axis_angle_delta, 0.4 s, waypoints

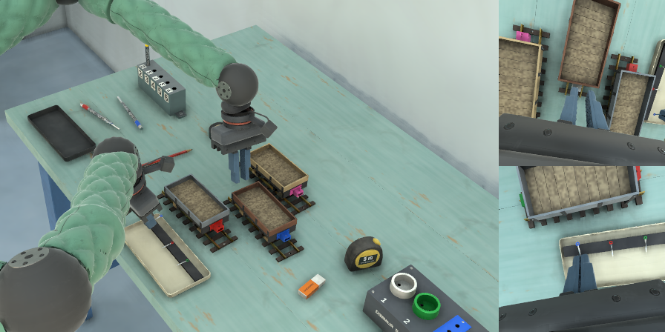R 611 277 43, 21 21 -95, 71 -71 0, 1. L 787 400 84, 9 -24 -97, -76 -64 9, 14. Camera 864 -788 1144, -4 75 -66, 99 9 5

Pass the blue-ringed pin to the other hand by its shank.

right position: 5.0 0.5 3.4; rotation: 0.67 -0.73 -0.11 19.3; gripper: 0.0
left position: -2.1 -4.1 3.8; rotation: -0.66 0.75 0.02 20.1
